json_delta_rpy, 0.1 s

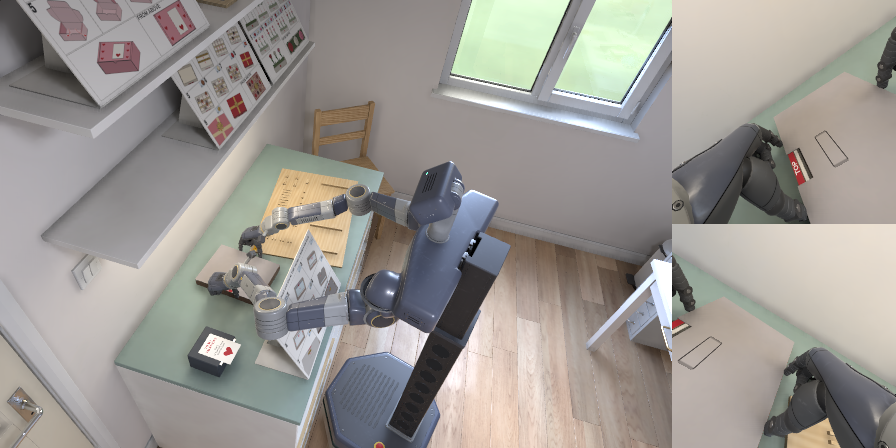R 705 36 43, -1 12 -99, 98 20 1, 48, tips 13 3 126, 14 89 127, 6 44 70, -10 40 62, -21 40 56. L 662 239 41, 3 -11 -99, -98 -20 -1, 61, tips 14 5 124, 15 -98 126, 6 -43 74, -10 -40 66, -21 -39 59. Base. Camera -104 936 1422, 31 -64 -70, -85 -52 9

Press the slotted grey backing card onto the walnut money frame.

{"right": {"position": {"x": 0.9, "y": 0.0, "z": 0.3}, "grip": 0.43, "middle": {"middle_x": 0.0, "middle_y": 0.0, "middle_z": -1.6}, "ring": {"ring_x": 0.0, "ring_y": 0.0, "ring_z": -1.5}, "little": {"little_x": 0.0, "little_y": 1.1, "little_z": -0.9}}}
